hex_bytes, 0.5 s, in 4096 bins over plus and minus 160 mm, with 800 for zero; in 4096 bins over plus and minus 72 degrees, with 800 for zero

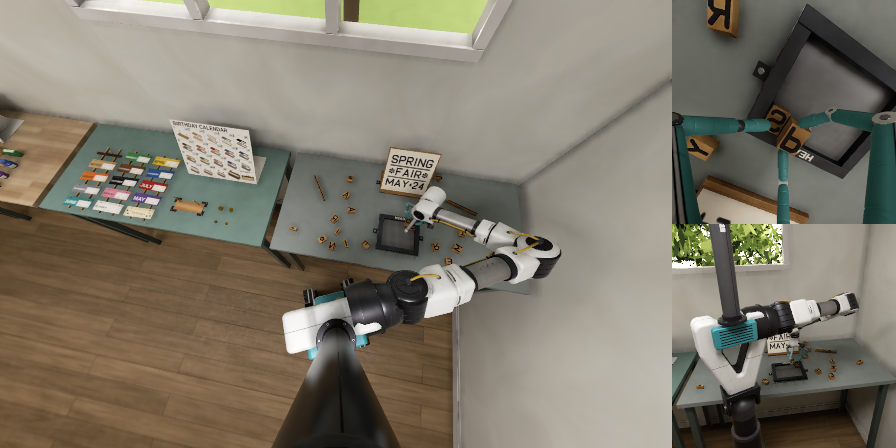R 379 1094 422, -2 100 0, -98 -2 18, 43, tips 0 -27 172, 25 13 173, -25 13 173. Base. Camera 1125, -1 93 36, 100 1 0

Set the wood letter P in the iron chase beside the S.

8117F47F5800800800D6D800800800800800800800800800800800800
